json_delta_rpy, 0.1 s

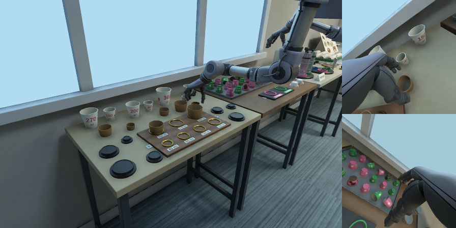R 404 -361 279, 0 0 -100, 100 0 0, 96, tips 15 -12 123, 26 105 124, 5 106 125, -16 106 122, -40 102 103. L 484 305 51, 0 0 -100, -96 -26 0, 70, tips 15 -5 125, 24 -90 125, 5 -91 125, -11 -40 65, -27 -38 59. Base. Camera -306 1145 514, 69 -58 -44, -64 -77 0

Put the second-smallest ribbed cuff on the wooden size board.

{"left": {"grip": 0.71, "ring": {"ring_x": 0.0, "ring_y": 0.0, "ring_z": 1.3}}}
